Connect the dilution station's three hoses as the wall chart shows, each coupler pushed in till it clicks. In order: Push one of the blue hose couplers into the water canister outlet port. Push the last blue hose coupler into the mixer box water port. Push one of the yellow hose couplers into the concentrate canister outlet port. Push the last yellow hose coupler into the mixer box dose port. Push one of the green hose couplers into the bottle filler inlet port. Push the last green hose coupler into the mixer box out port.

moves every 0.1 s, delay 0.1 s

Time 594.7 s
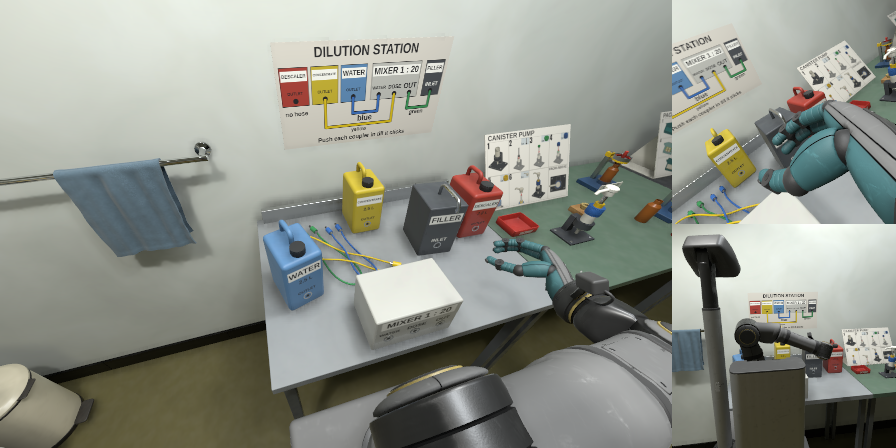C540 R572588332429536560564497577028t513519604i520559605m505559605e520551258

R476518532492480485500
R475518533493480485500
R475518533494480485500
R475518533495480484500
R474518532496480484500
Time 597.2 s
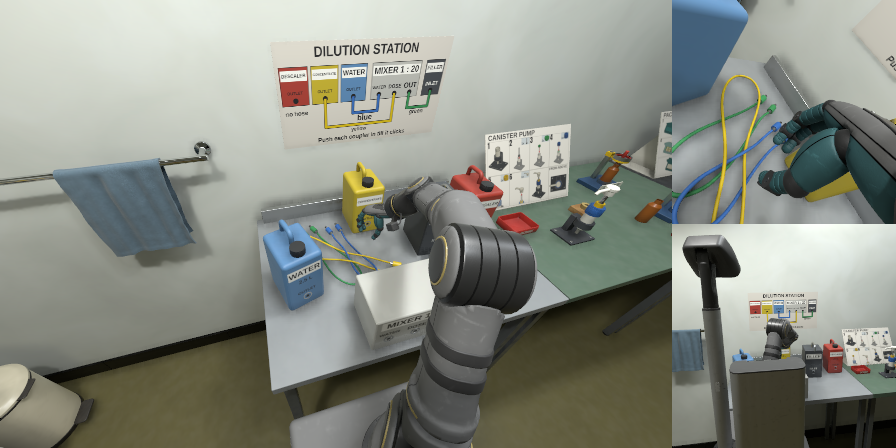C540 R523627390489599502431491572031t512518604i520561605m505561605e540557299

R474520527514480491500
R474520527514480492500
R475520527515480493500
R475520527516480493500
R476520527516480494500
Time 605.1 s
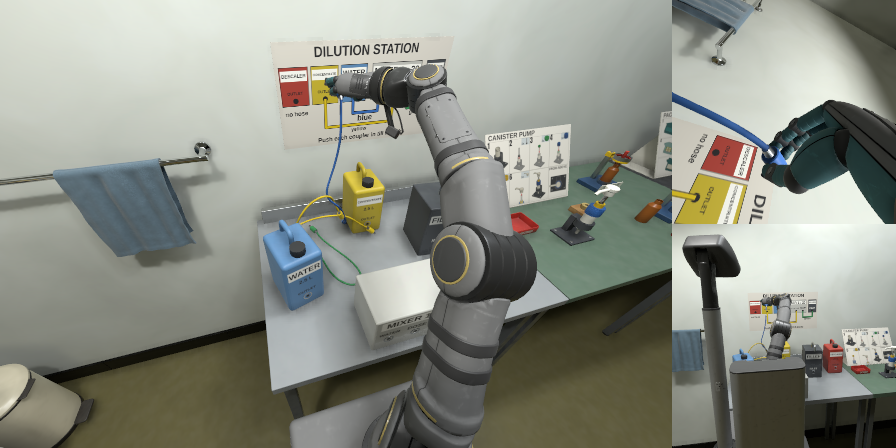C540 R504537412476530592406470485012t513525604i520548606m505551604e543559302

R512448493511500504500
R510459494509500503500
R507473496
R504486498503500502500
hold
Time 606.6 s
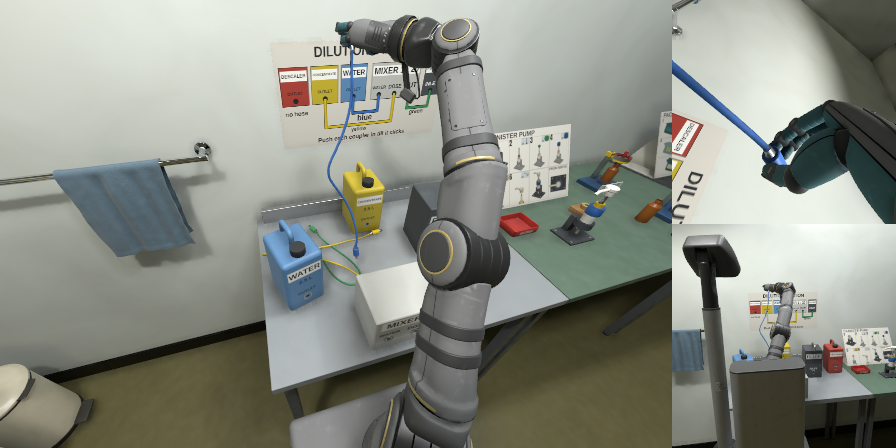C540 R509516409474514596408467480012t513525604i520548606m505552604e541563309

hold
hold
hold
hold
hold
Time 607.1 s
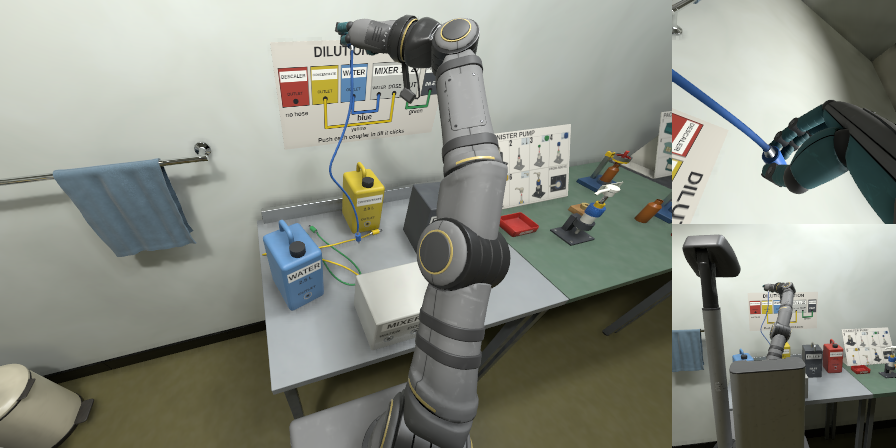C540 R509516409474514596408467480012t513525604i520548606m505552604e541563309

Rt501518494i498487495
hold
hold
hold
hold
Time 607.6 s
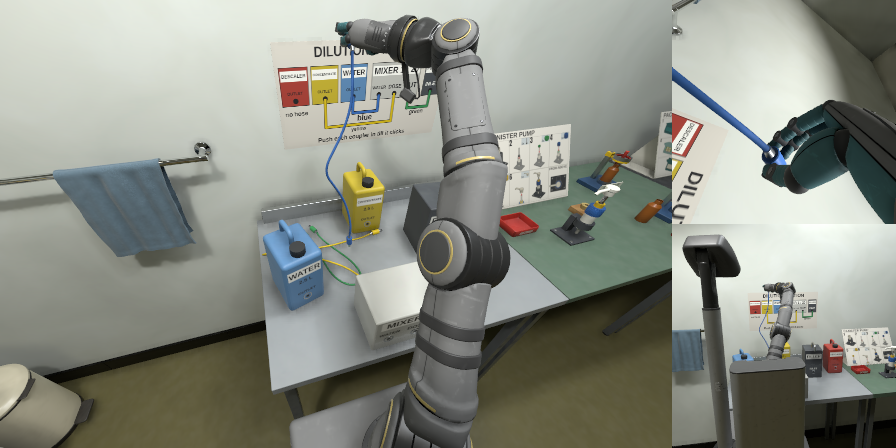C540 R509516409474514596408467480012t513525604i521548606m506552605e541563309

hold
hold
hold
hold
hold
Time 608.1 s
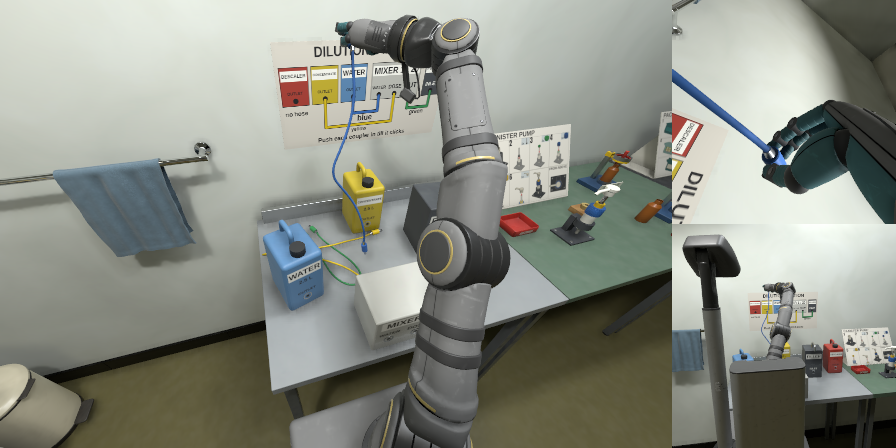C540 R509516409474514596408467480012t512525604i521548606m506552605e541563309

hold
hold
hold
hold
hold
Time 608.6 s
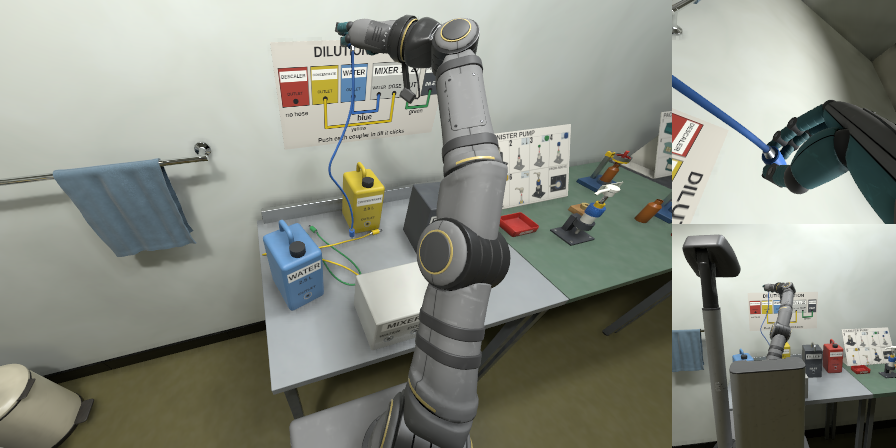C540 R509516409474514596408467480012t512525604i521548606m506552605e541563309

hold
Rt503519493i496487494
hold
hold
hold
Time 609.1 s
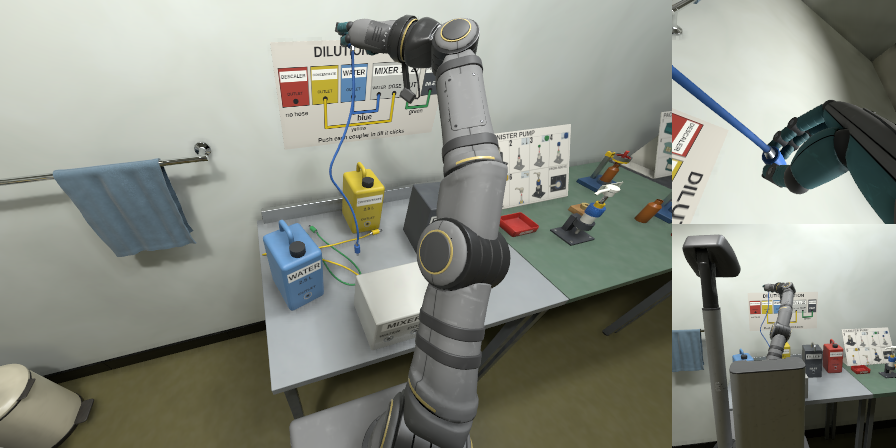C540 R509516409474514596408467480012t512525604i521548606m506552605e541563309

hold
hold
hold
hold
hold
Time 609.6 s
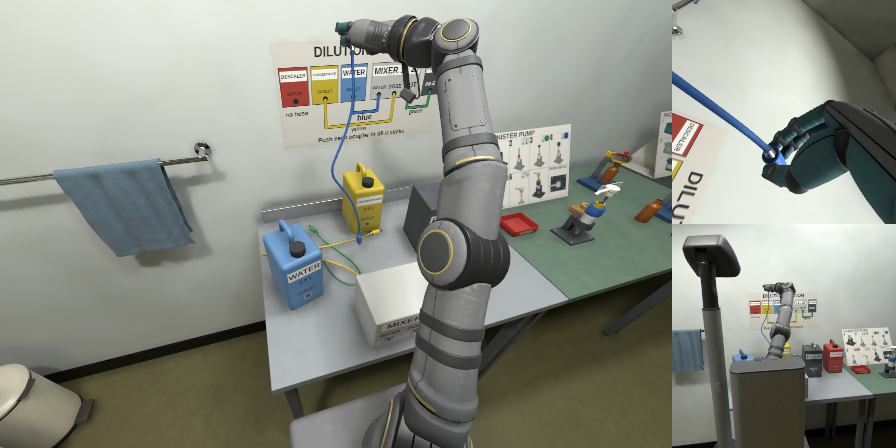C540 R509516409474514596408467480012t513525604i521548606m506552605e541563309

hold
hold
hold
hold
hold
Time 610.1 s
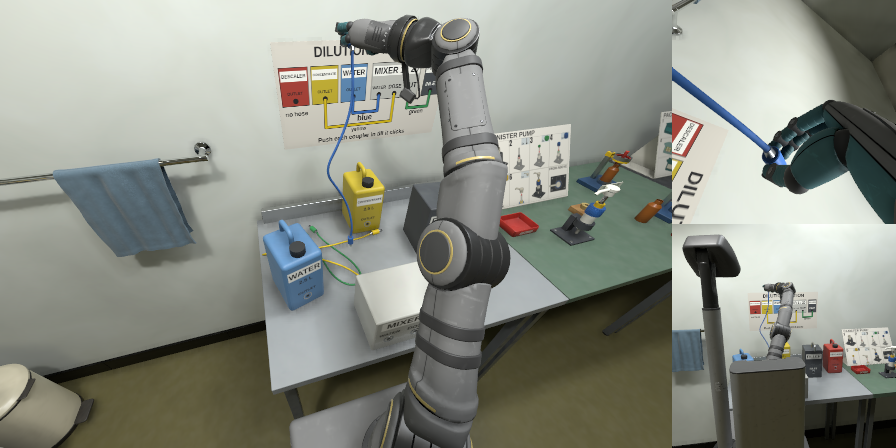C540 R509516409474514596408467480012t513525604i521548606m506552605e541563309

hold
hold
hold
hold
hold
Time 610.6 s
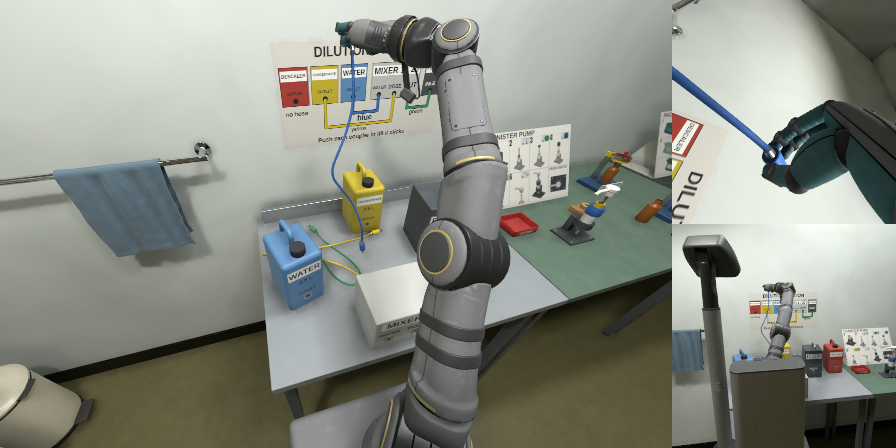C540 R509516409474514596408467480012t513525604i521548606m506552605e541563309

hold
hold
hold
hold
hold
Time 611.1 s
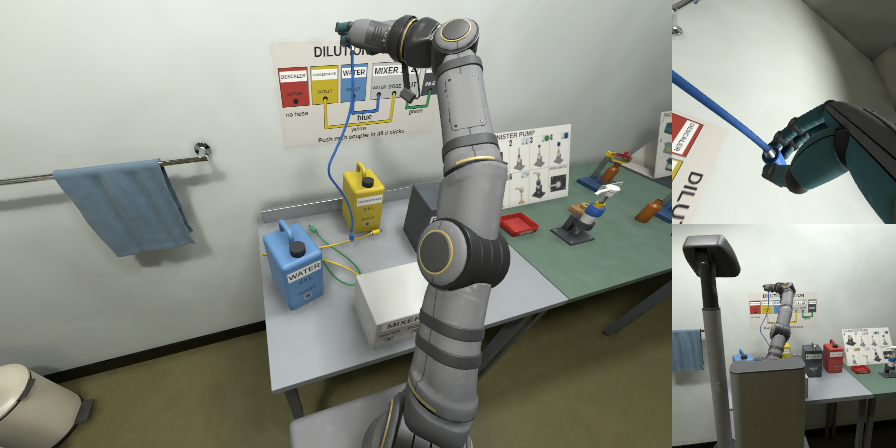C540 R509516409474514596408467480012t513525604i521548606m506552605e541563309

hold
Rt504518494i496486494
hold
hold
hold
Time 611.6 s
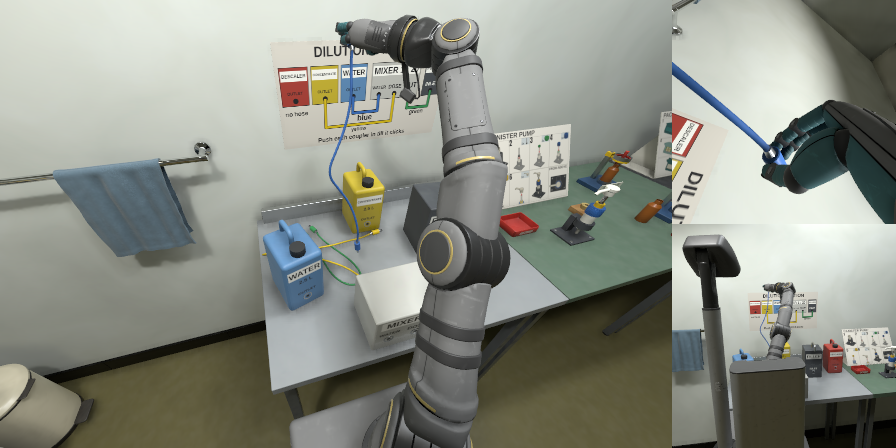C540 R509516409474514596408467480012t514525604i518548606m505551604e541563309

Rt502519493m500497499
hold
hold
Rt501519493i500486494
hold
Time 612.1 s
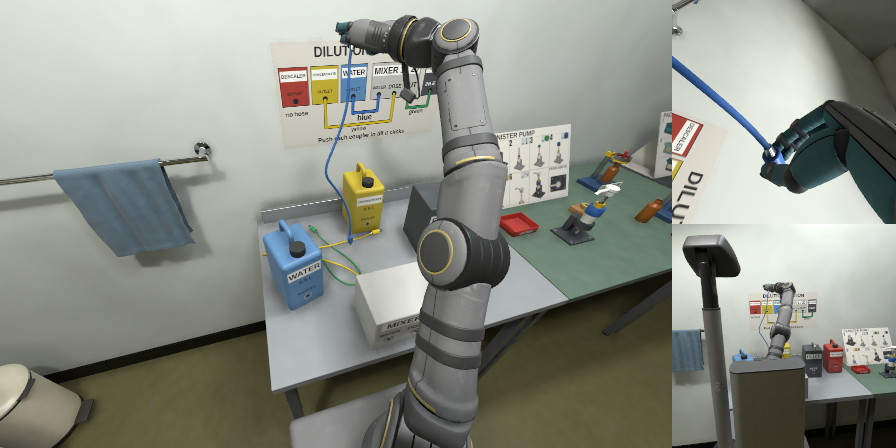C540 R509516409474514596408467480012t514525604i518549606m505550604e541563309

hold
hold
hold
hold
hold
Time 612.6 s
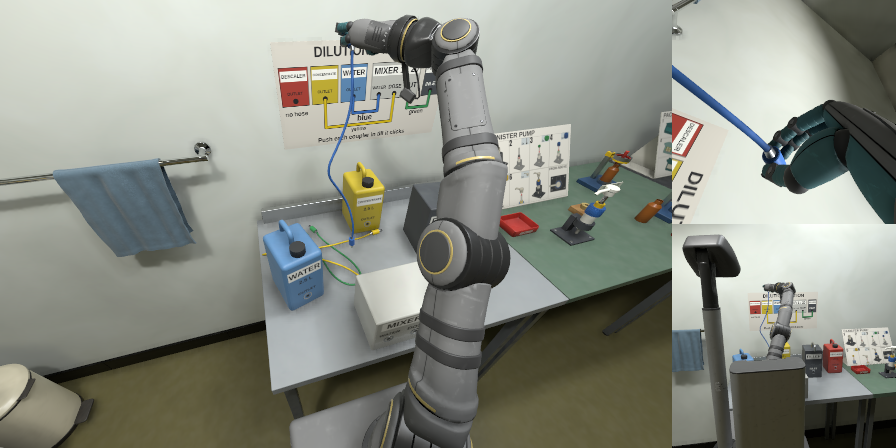C540 R509516409474514596408467480012t513525604i521548606m506552604e541563309

hold
hold
hold
hold
hold
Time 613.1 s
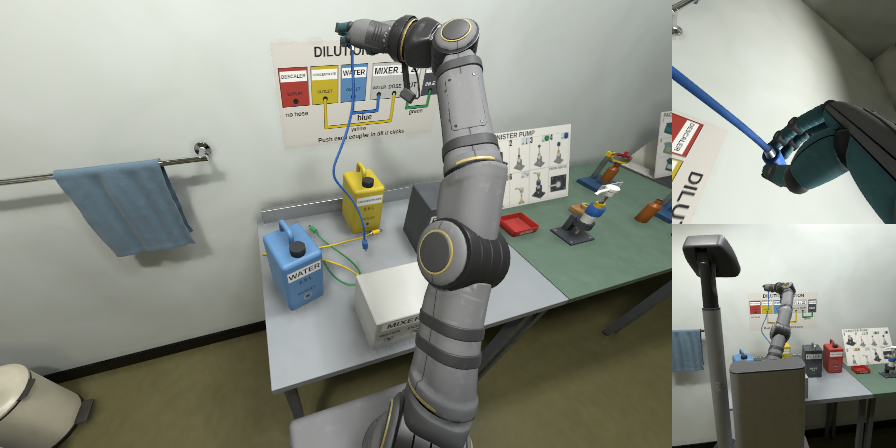C540 R509516409474514596408467480012t513525604i521548605m506552605e541563309

hold
hold
hold
hold
hold
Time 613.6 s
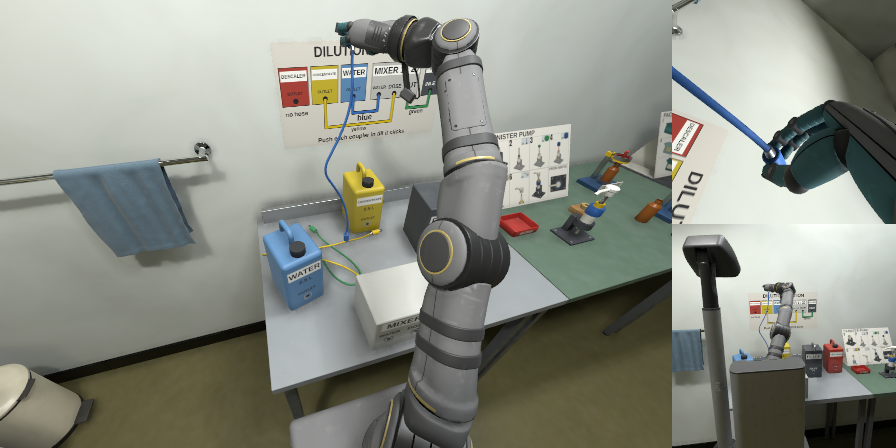C540 R509516409474514596408467480012t513525604i521548605m506552605e541563309

hold
hold
hold
Ri496486494m499494498
hold
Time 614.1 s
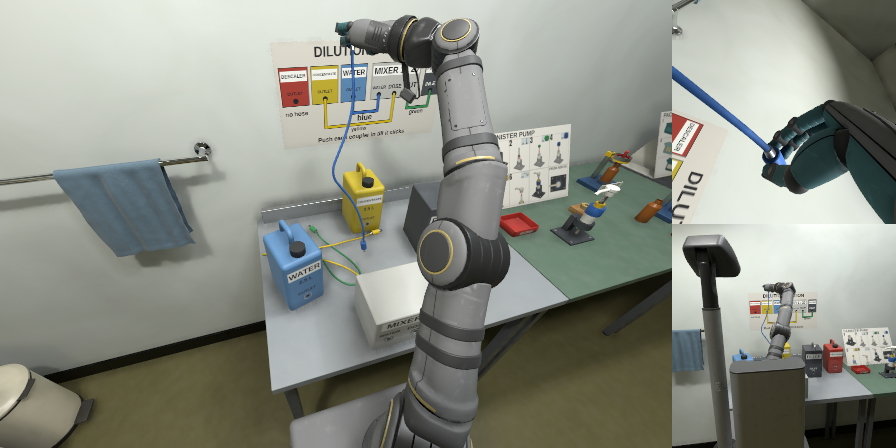C540 R509516409474514596408467480012t513525604i521548605m506552605e541563309

hold
hold
hold
hold
hold
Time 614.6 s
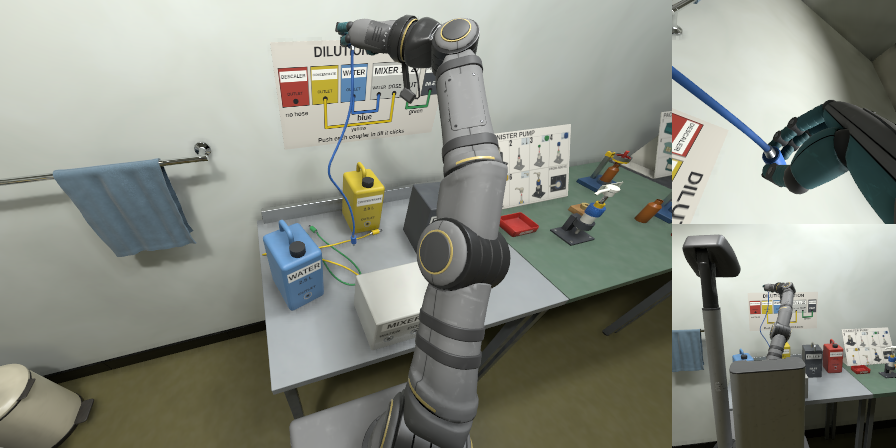C540 R509516409474514596408467480012t513525604i521548605m505551605e541563309

hold
hold
hold
hold
hold
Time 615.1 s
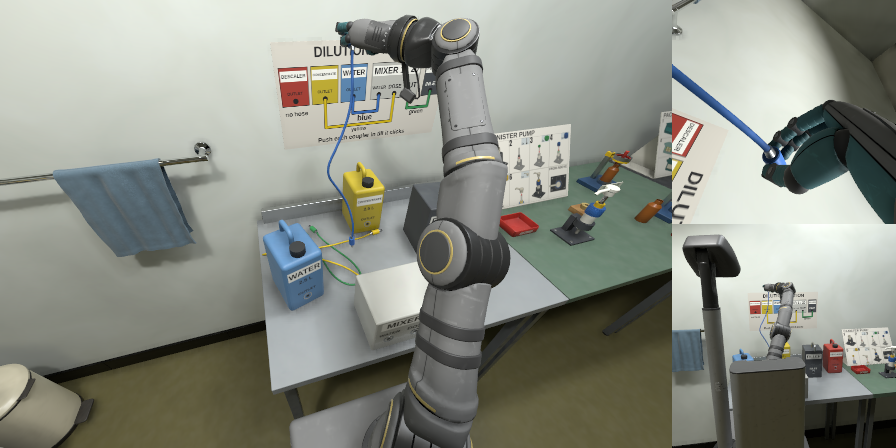C540 R509516409474514596408467480012t513525604i521548605m505551605e541563309

hold
hold
hold
hold
hold
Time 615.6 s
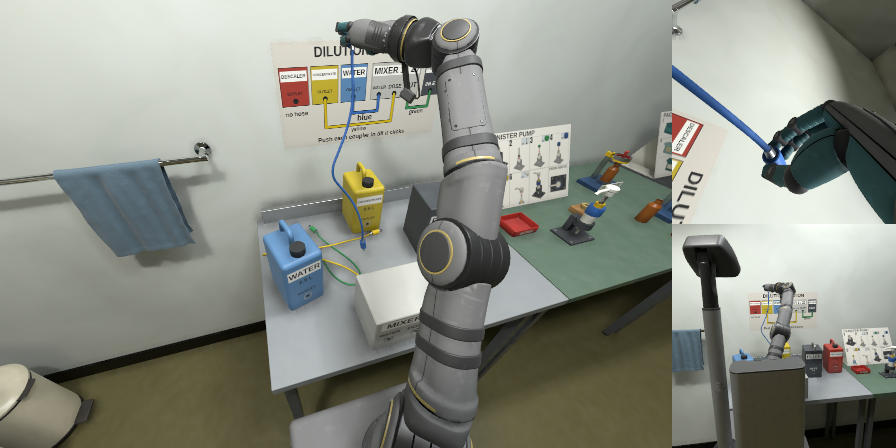C540 R509516409474514596408467480012t513525604i521548605m505551605e541563309

hold
hold
hold
Rt504519494i496485493m500495498
hold
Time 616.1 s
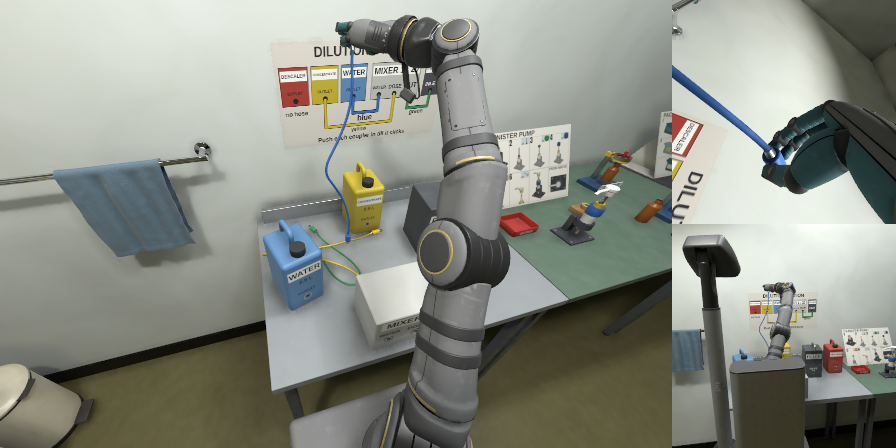C540 R509516409474514596408467480012t513525604i521548605m505551605e541563309

hold
hold
hold
hold
hold
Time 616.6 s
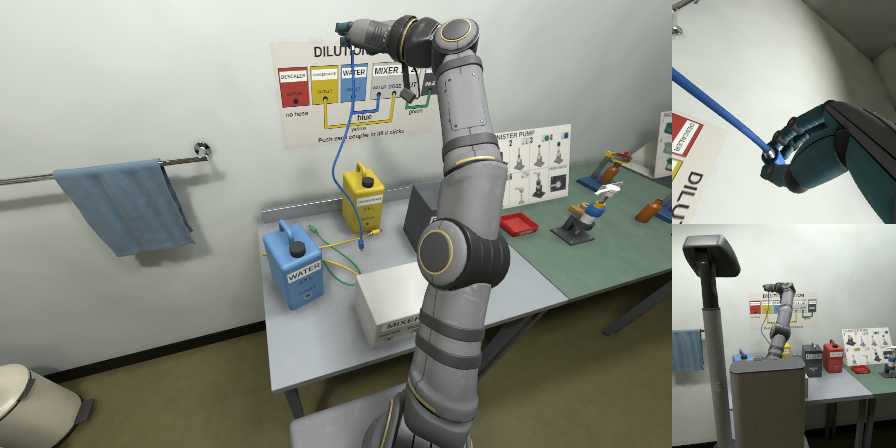C540 R509516409474514596408467480012t514524604i522547605m506551604e541563309

hold
hold
hold
hold
hold
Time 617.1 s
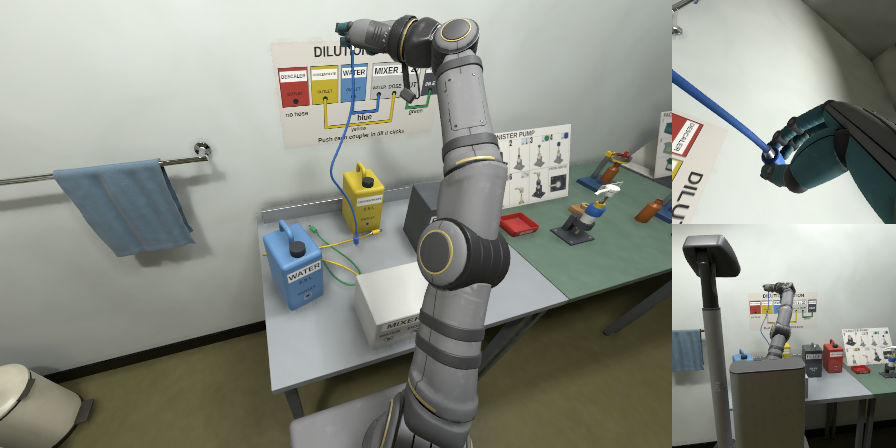C540 R509516409474514596408467480012t514524604i522547605m506551604e541563309

hold
hold
hold
hold
hold
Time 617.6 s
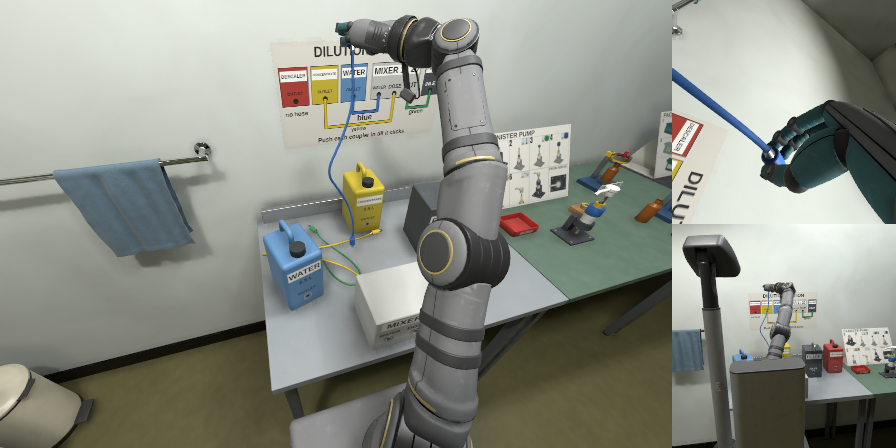C540 R509516409474514596408467480012t514524604i522547605m506551604e541563309

hold
hold
hold
hold
hold
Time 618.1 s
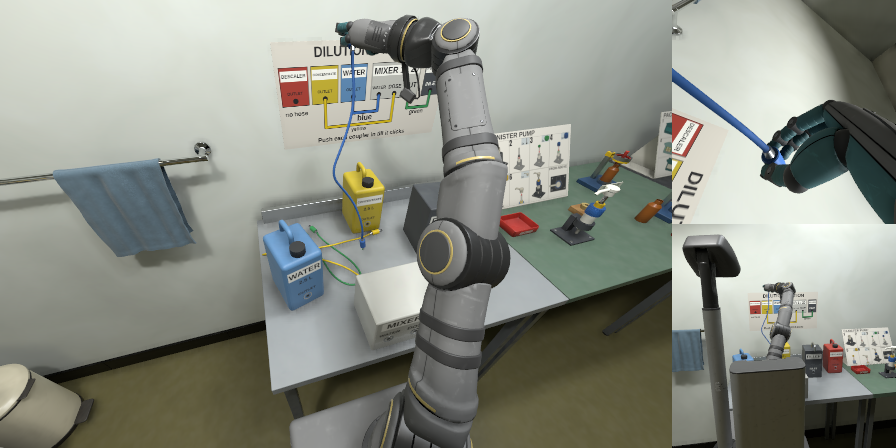C540 R509516409474514596408467480012t514524604i522547605m506551604e541563309

Rt503520493i495485493m500496499
hold
hold
Ri498486494m499497500
hold
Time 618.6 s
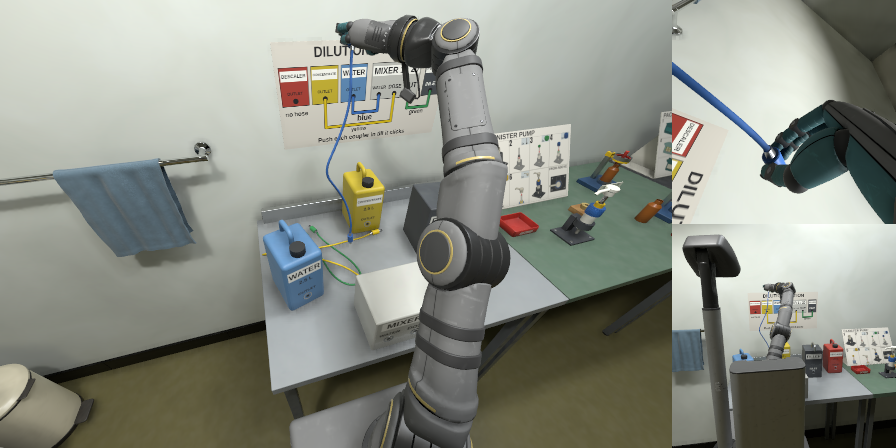C540 R509516409474514596408467480012t514524604i518548605m506550604e541563309

hold
hold
hold
hold
hold
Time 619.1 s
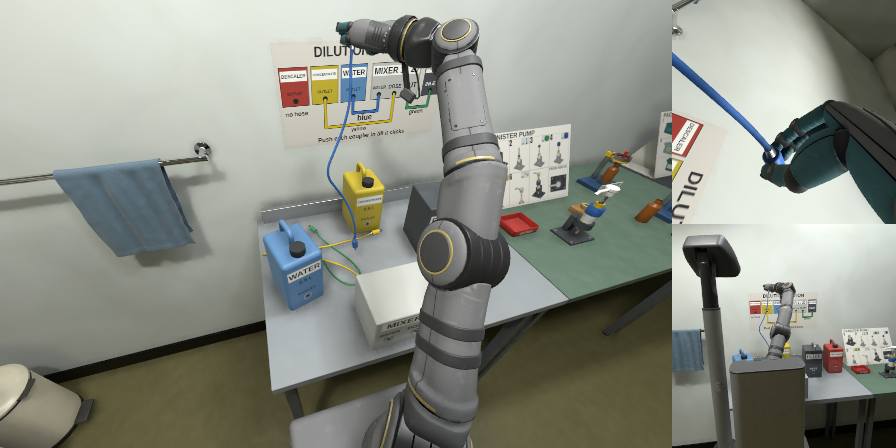C540 R509516409474514596408467480012t514524604i519548606m505551605e541563309

hold
Rt502520493m500497498
hold
hold
hold
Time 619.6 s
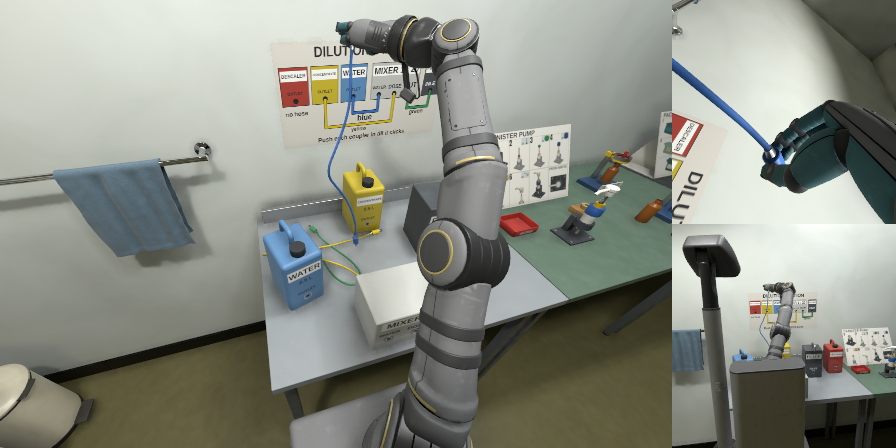C540 R509516409474514596408467480012t513524604i519548605m505551604e541563309

hold
hold
hold
hold
Rt501520493
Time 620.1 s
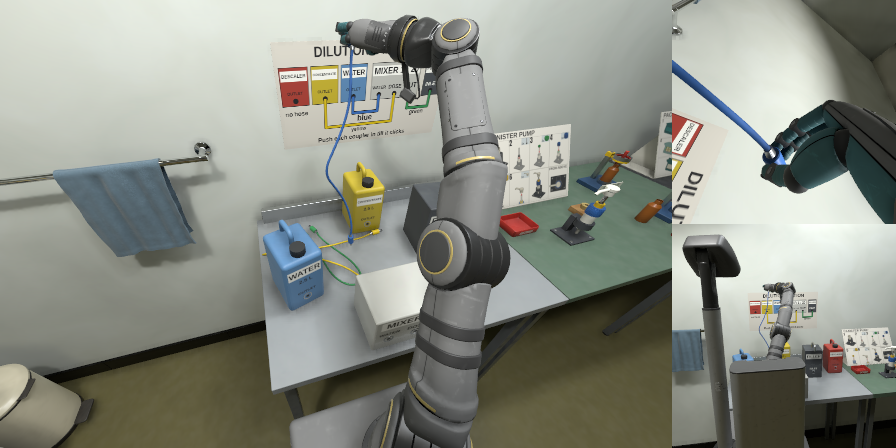C540 R509516409474514596408467480012t513525604i519548605m505551604e541563309

hold
hold
hold
hold
hold
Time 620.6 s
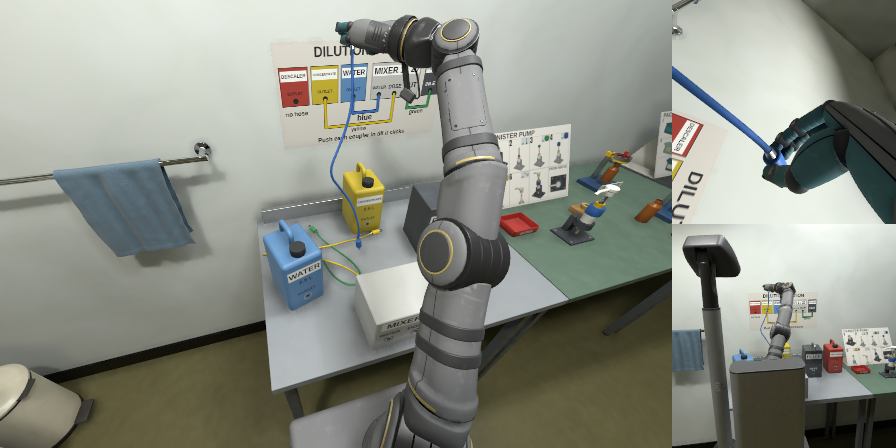C540 R509516409474514596408467480012t512525604i519548605m505551604e541563309

hold
hold
hold
hold
hold
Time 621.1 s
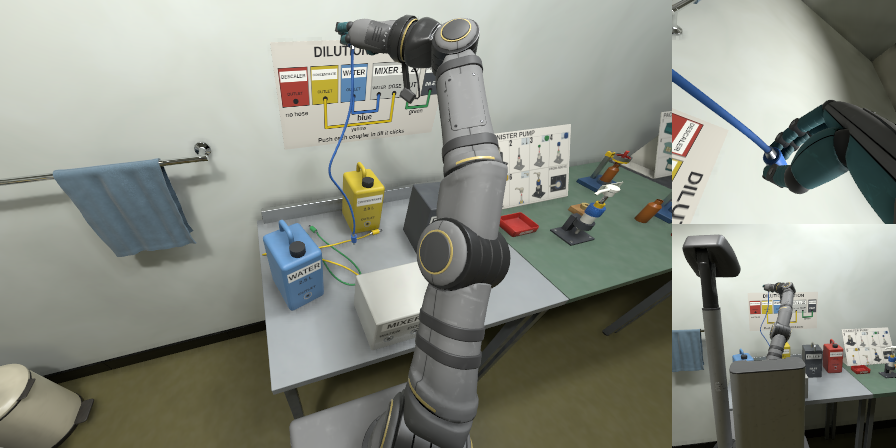C540 R509516409474514596408467480012t511525604i519548605m505551604e541563309

hold
hold
hold
hold
hold
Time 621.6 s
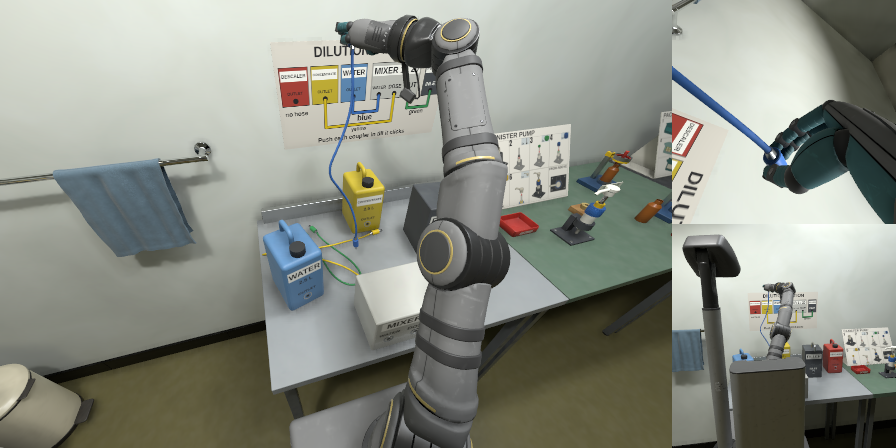C540 R509516409474514596408467480012t511525604i519548605m505552604e541563309

hold
hold
hold
hold
R500514503498499497500
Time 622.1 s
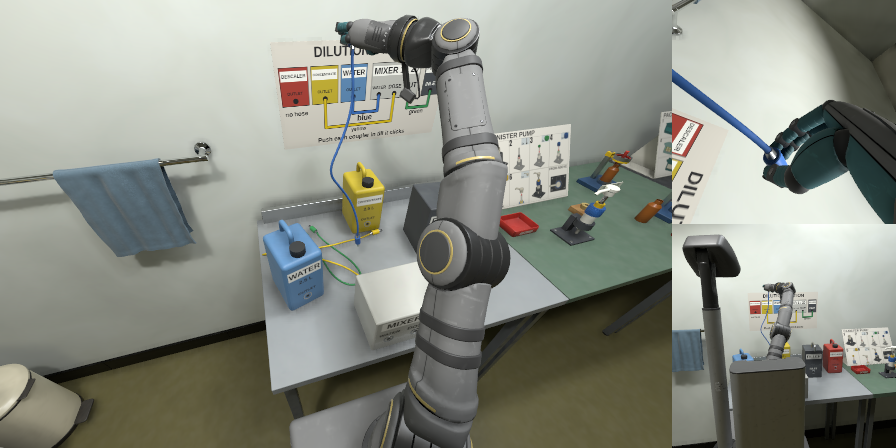C540 R509516409474514596408467480012t511525604i519548605m505552604e541563309

R499529505496498494500
R499546507493496491500
R498556509491495489500
R498563510490495488500
R498565510490495488500t504520493m500496499
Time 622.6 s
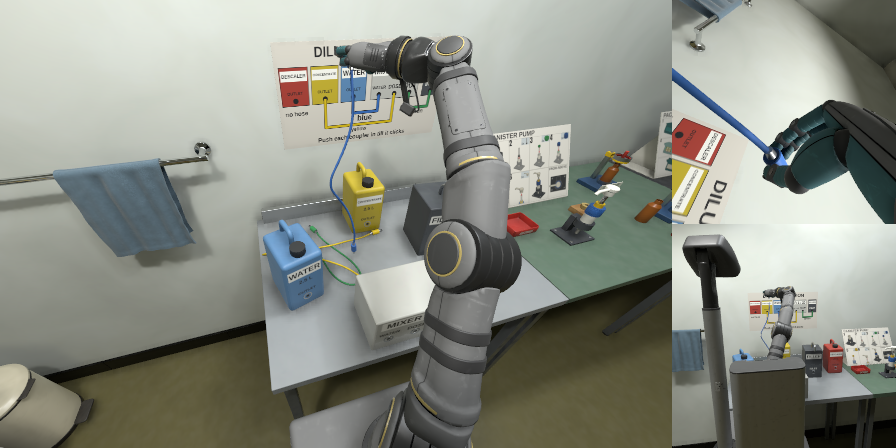C540 R508528411473521594406473479012t511525604i519548605m505552604e543562307

R498562509490495488500
R498558508491495489500
R498549507492496490500
R498539506494497492500
R499525503496498495500t504518494i499487495m500497499
